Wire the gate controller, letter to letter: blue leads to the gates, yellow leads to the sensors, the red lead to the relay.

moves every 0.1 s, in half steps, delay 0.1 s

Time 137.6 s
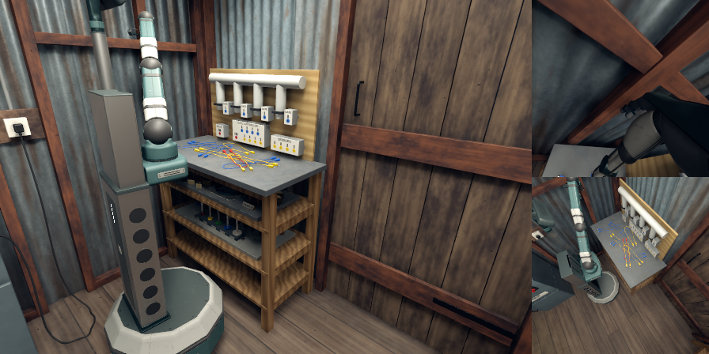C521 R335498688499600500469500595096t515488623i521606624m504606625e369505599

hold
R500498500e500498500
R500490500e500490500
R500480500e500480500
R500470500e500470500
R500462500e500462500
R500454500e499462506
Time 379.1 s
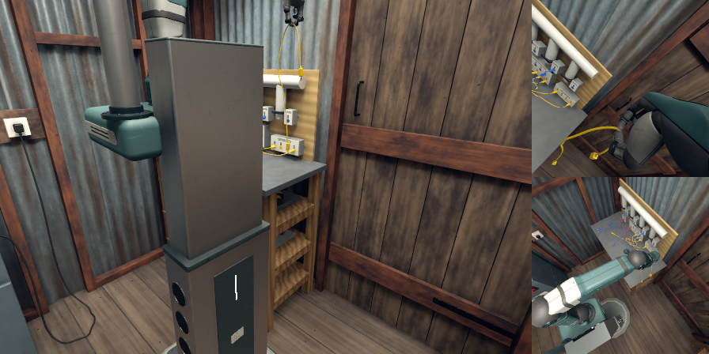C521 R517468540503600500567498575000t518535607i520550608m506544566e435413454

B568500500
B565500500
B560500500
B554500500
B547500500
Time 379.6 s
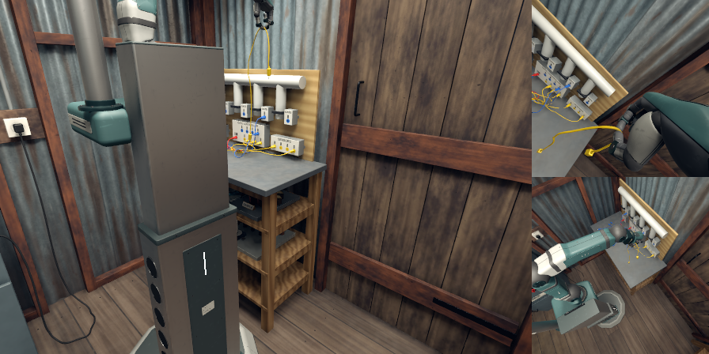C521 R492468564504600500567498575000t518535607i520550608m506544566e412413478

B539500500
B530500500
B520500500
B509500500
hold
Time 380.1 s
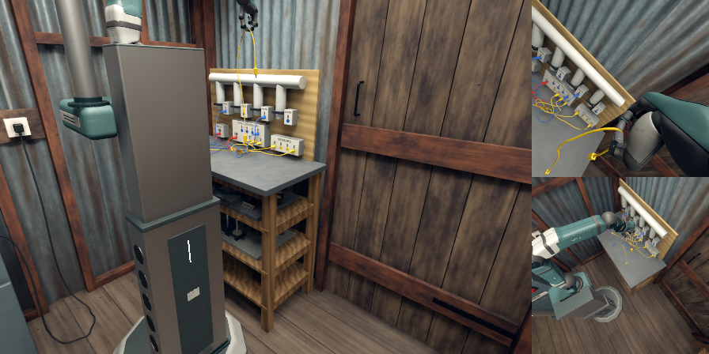C521 R481468576504600500567498575000t518535607i520550608m506544566e402413487

hold
hold
hold
hold
hold
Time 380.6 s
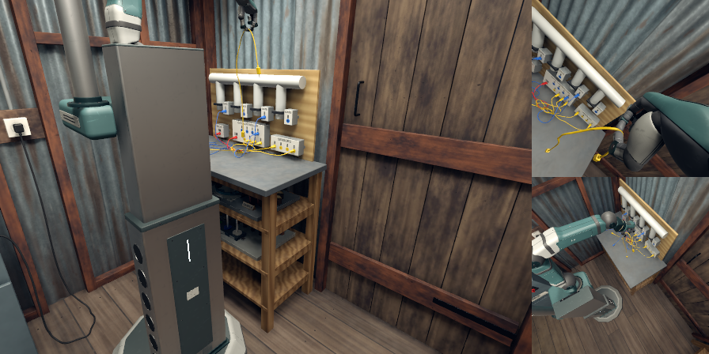C521 R481468576504600500566498575000t518535607i520550608m506544566e402413488

hold
hold
hold
hold
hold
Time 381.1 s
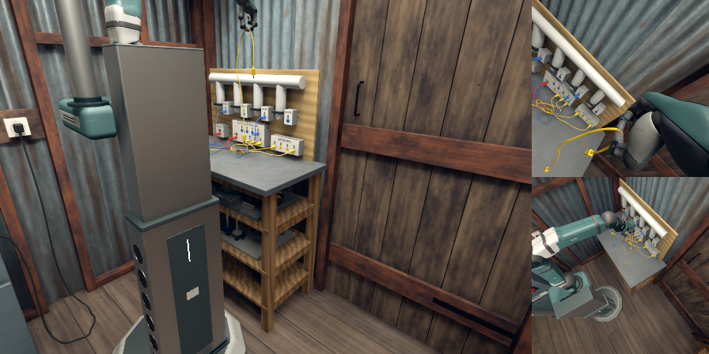C521 R481468576503600500567498575000t518535607i520550608m506544566e402413488

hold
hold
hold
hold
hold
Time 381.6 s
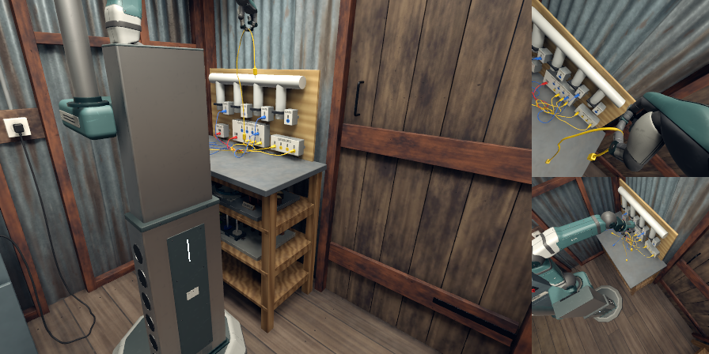C521 R481468576503600500567498575000t518535607i520550608m506544566e402413488

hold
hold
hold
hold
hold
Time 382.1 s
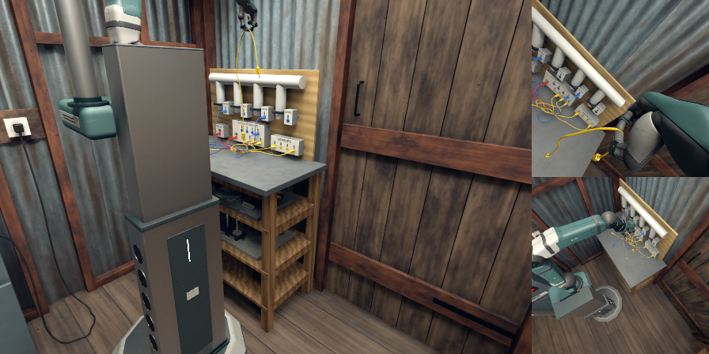C521 R481468576503600500567498575000t518535607i520550608m506544566e402413488

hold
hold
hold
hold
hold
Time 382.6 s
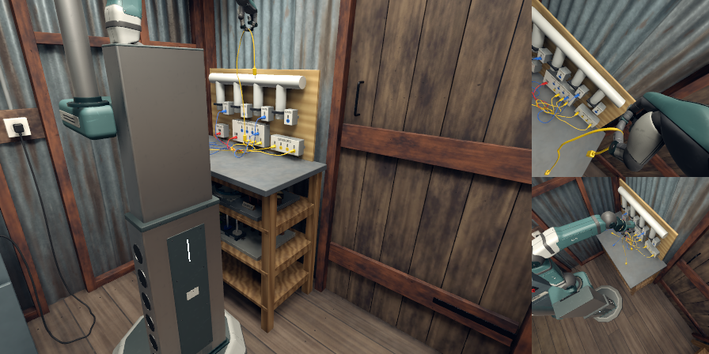C521 R481468576503600500567498575000t518535607i520550608m506544566e402413488

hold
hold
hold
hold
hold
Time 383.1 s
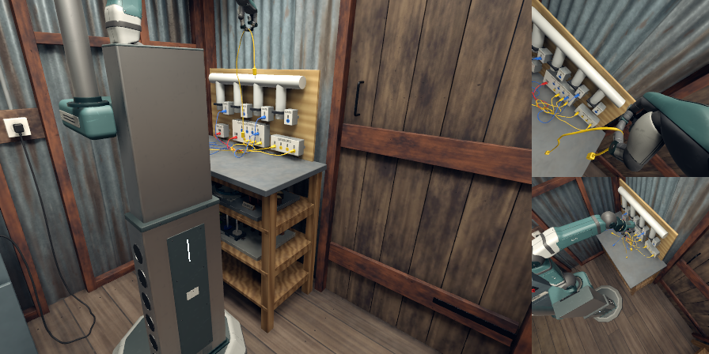C521 R481468576503600500567498575000t518535607i520550608m506544566e402413488

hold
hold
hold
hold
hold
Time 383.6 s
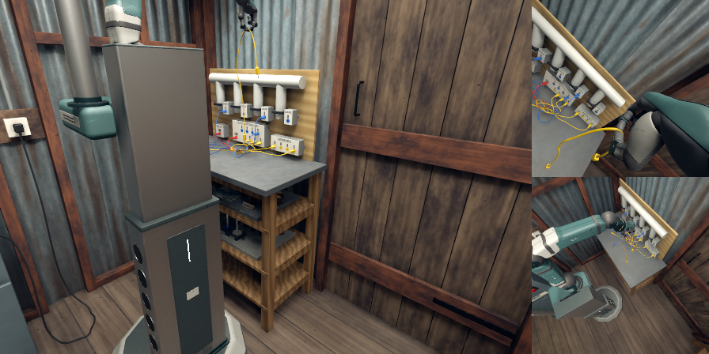C521 R481468576503600500567498575000t518535607i520550608m506544566e402413488

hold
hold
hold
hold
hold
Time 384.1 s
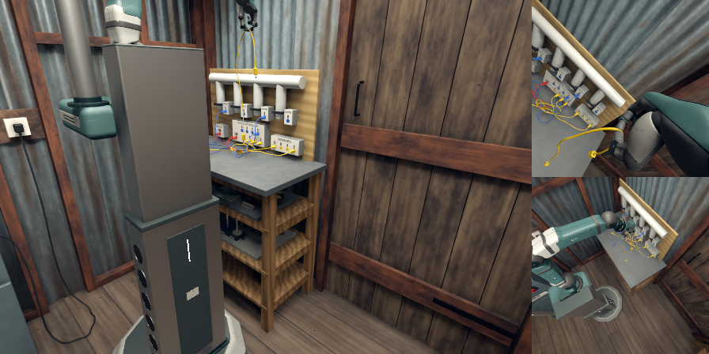C521 R481468576503600500567498575000t518535607i520550608m506544566e402413488

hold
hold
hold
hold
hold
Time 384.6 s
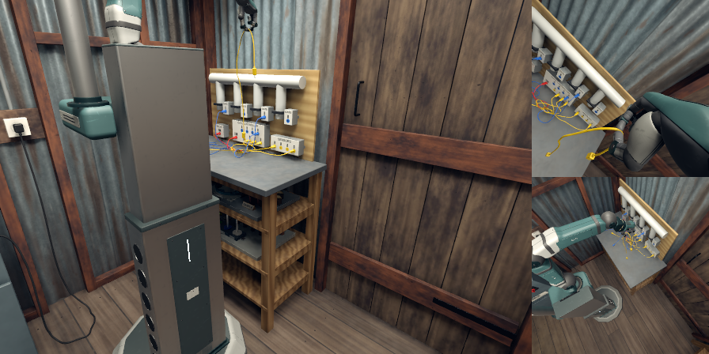C521 R481468576503600500567498575000t518535607i520550608m506544566e402413488

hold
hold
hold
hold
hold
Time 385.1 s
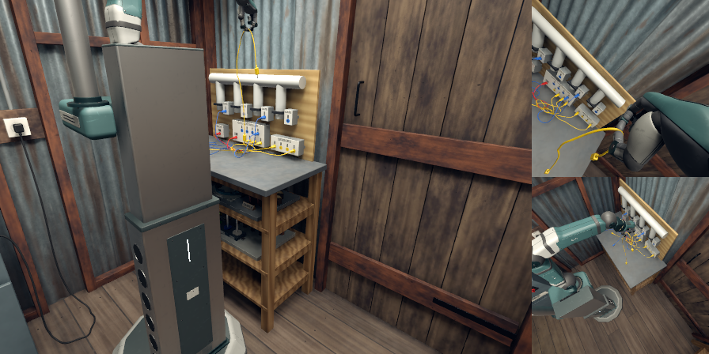C521 R481468576503600500567498575000t518535607i520550608m506544566e402413488

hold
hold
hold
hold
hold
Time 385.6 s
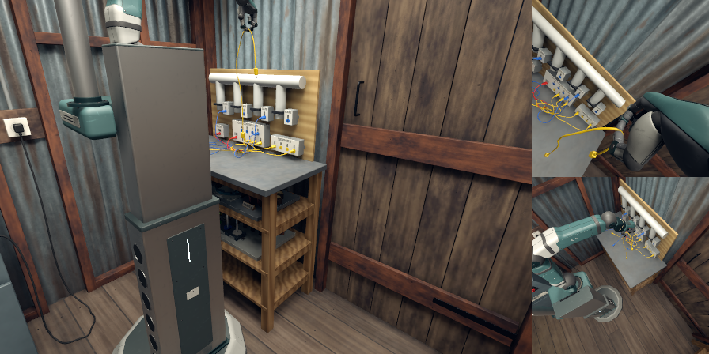C521 R481468576503600500567498575000t518535607i520550608m506544566e402413488

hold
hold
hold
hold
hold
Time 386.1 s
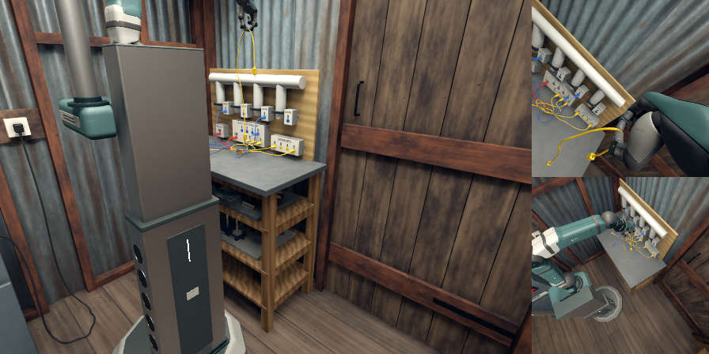C521 R481468576503600500567498575000t518535607i520550608m506544566e402413488

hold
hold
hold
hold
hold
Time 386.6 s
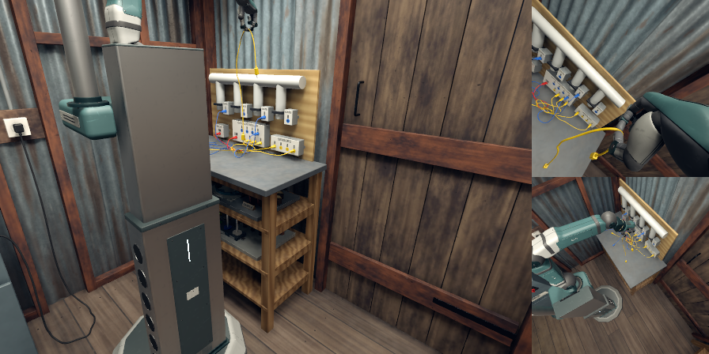C521 R481468576503600500567498575000t518535607i520550608m506544566e402413488

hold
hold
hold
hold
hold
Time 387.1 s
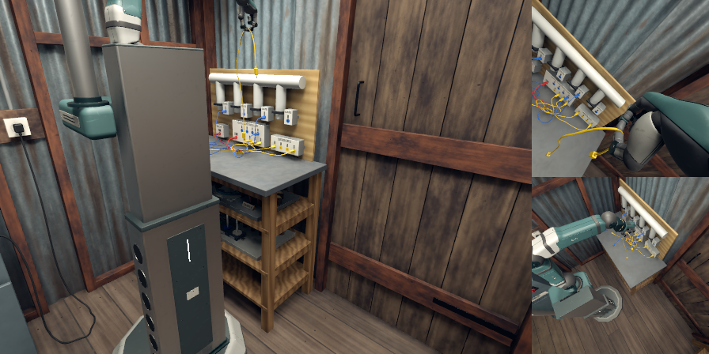C521 R481468576503600500567498575000t518535607i520550608m506544566e402413488

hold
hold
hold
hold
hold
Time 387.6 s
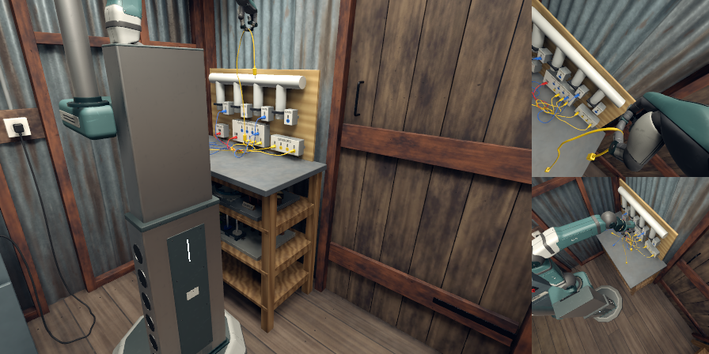C521 R481468576503600500567498575000t518535607i520550608m506544566e402413488

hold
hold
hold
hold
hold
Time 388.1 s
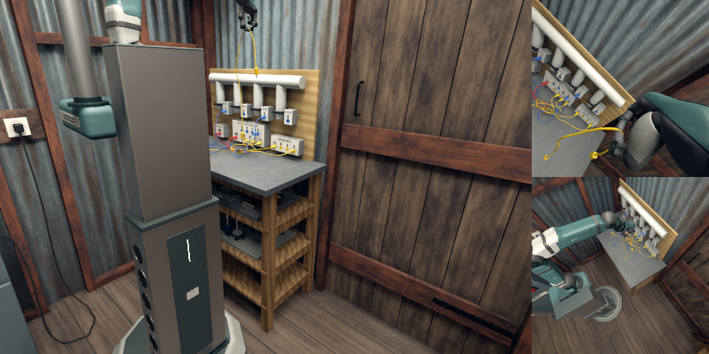C521 R481468576503600500567498575000t518535607i520550608m506544566e402413488

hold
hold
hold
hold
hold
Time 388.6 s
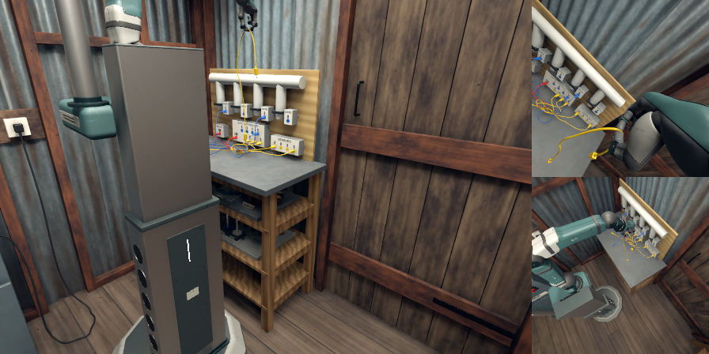C521 R481468576503600500567498575000t518535607i520550608m506544566e402413488

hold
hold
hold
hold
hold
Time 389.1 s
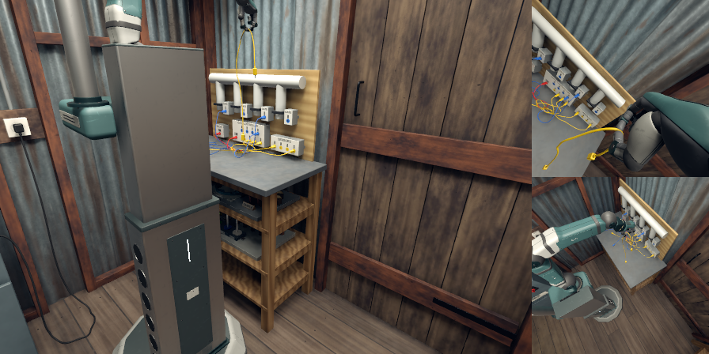C521 R481468576503600500567498575000t518535607i520550608m506544566e402413488

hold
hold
R504504501
R508508502500502500500
R516514503
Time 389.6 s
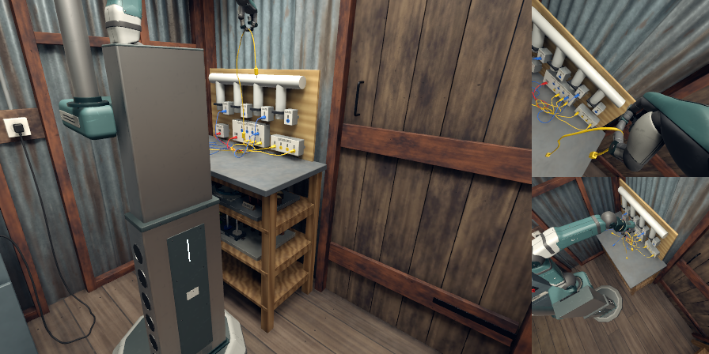C521 R482469576504600500567498575000t518535607i520550608m506544566e402413488

R522520504500504500500
R529528506500504500500
R538534506500504500500
R544538507500506500500
R545540509500506500500
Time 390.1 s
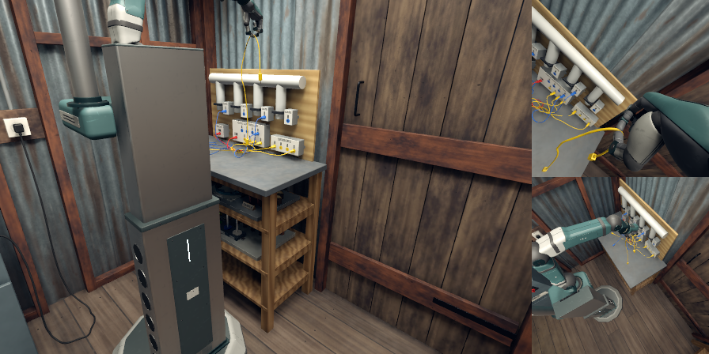C521 R489476577503600500569498572000t518535607i520550608m506544566e408414493

R545544507500506500500
R545544507500506498500
R547542508500506498500
R547542508
R547544508500506500500
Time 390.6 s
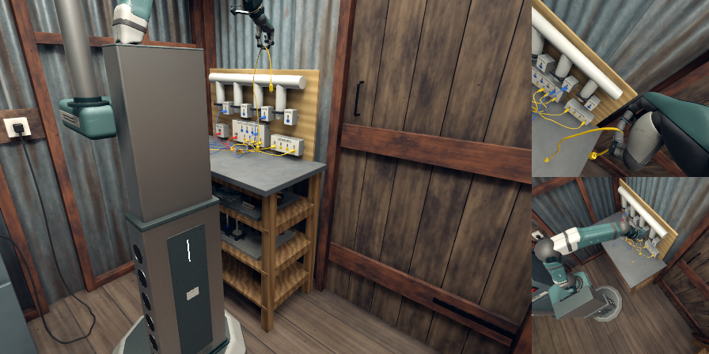C521 R501487580503600500573498569000t518535607i520550608m506544566e417417501

R545542507
R541542508500504500500
R537542510
R526542511500502498500
R514542513
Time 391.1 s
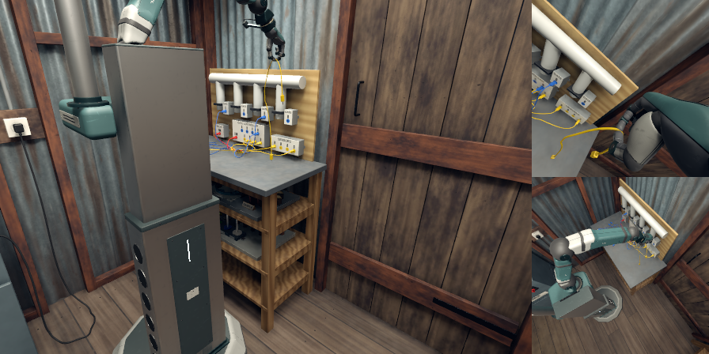C521 R512498583502600499575499566000t518535607i520550608m506544566e426422507

R499540516500498498500
R486540520500496500500
R473542523500494500500
R462542525500492500500
R456542526500492500500
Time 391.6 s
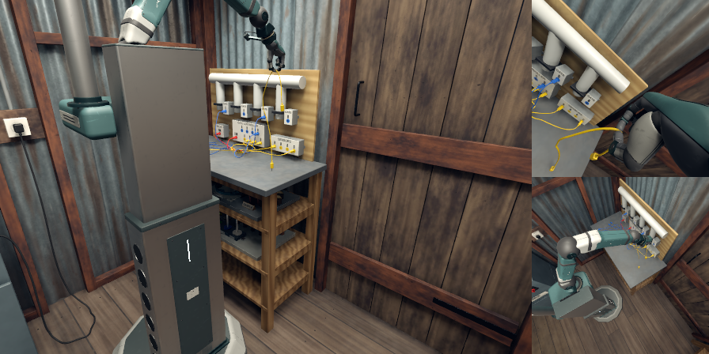C521 R509510588503600500573498569000t518535607i520550608m506544566e428424511

R454544523500492500500
R454548523500490500500
R452552523500490500500
R450556523500490500500
R449558520500490500500
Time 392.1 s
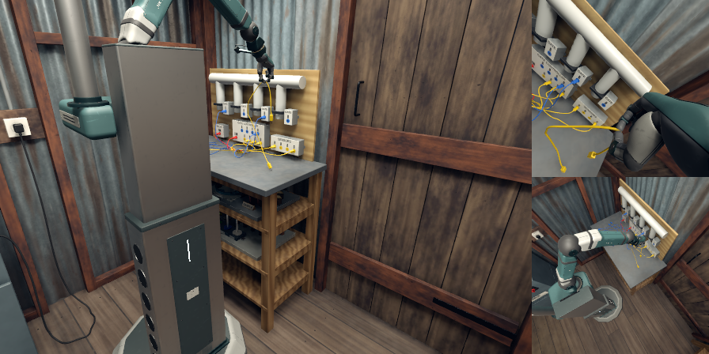C521 R497522593503600500567498575000t518535607i520550608m506544566e427425515

R449560518500490500500
R447562518502490500500
R447564518502490500500
R447564520500490500500
R449562518500490500500
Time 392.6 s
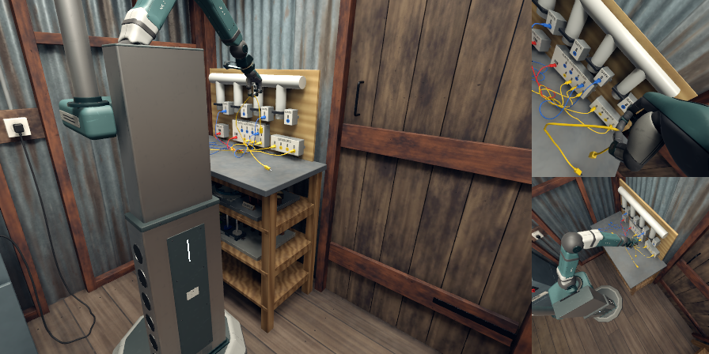C521 R484539598503600500560498580000t518535607i520550608m506544566e427428522

R448564516500490500500
R451562512500488500500
R452562506498486498500
R454560503497484495500
R458560497497484493500
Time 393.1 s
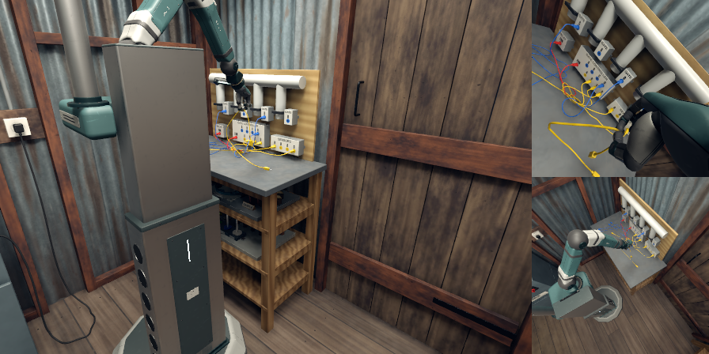C521 R471555601505600500550498586000t518535607i520550608m506544566e428434530

R460558494497484493500
R461556492496482491500
R460556494496480491500
R460556496496480491500
R461554502496478489500
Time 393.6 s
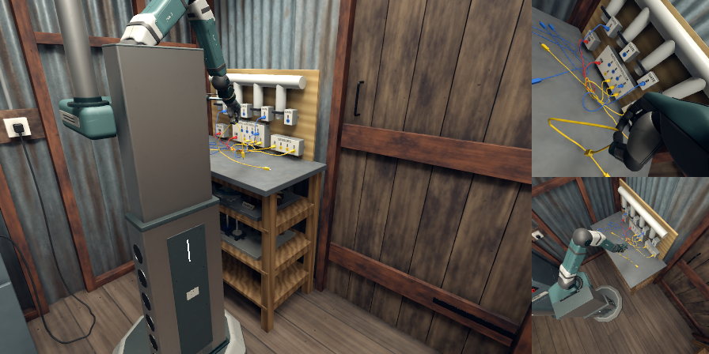C521 R461571599513599498535498594000t518535607i520550608m506544566e428441538

R462554508497476487500
R460552516498474487500
R459552522498474487500
R458550524498474487500
R460552525498474487500
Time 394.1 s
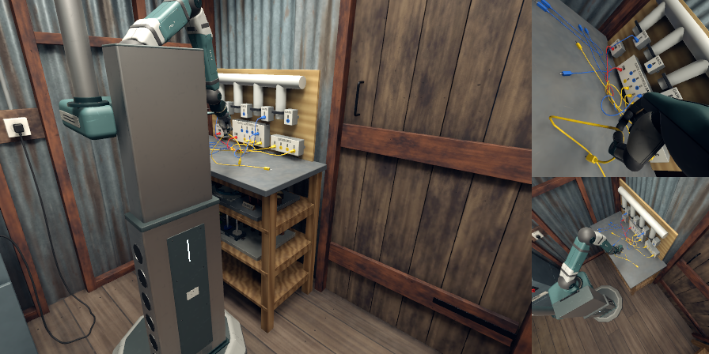C521 R452585602524597499513497599000t518535607i520550608m506544566e426451548

R464552525498476487500
R467554524500478488500
R469554522500480488500
R471556521500482490500
R476556520502484490500
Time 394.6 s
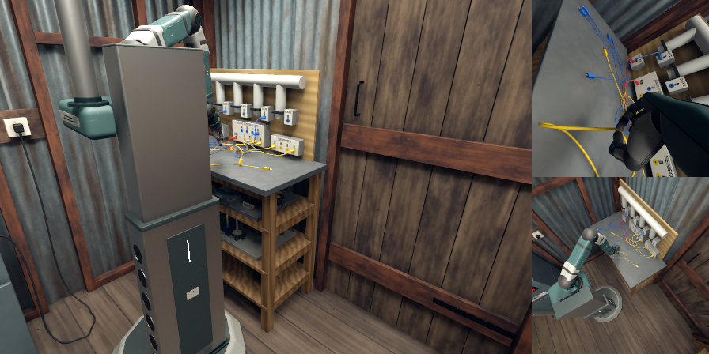C521 R444599608535594505492498600000t518535607i520550608m506544566e423465557

R478556518502486490500
R478554516502486492500
R480550516502488492500
R483540513501490494500
R488532510501492496500
